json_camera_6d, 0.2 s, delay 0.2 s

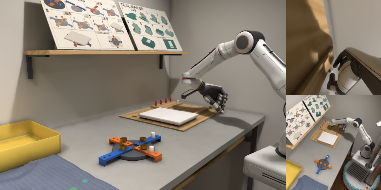R 486 94 1406, 58 76 -28, 57 -14 81, 13, tips 24 42 154, 25 91 157, 9 62 106, -14 57 94, -30 55 85. Base. Camera 358, 0 -98 -18
{"arm": {"position": [0.486, 0.094, 1.406], "rotation": [-0.575, 0.633, 0.519, 0.574, -0.140, 0.807], "gripper": 0.013, "thumb": [0.024, 0.042, 0.154], "index": [0.025, 0.091, 0.157], "middle": [0.009, 0.062, 0.106], "ring": [-0.014, 0.057, 0.094], "little": [-0.030, 0.055, 0.085]}, "base": [0.000, 0.000, 0.000]}

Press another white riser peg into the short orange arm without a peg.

{"arm": {"position": [0.486, 0.098, 1.407], "rotation": [-0.577, 0.630, 0.520, 0.573, -0.141, 0.807], "gripper": 0.013, "thumb": [0.024, 0.042, 0.154], "index": [0.025, 0.091, 0.157], "middle": [0.009, 0.062, 0.106], "ring": [-0.014, 0.058, 0.093], "little": [-0.030, 0.055, 0.085]}, "base": [0.000, 0.000, 0.000]}
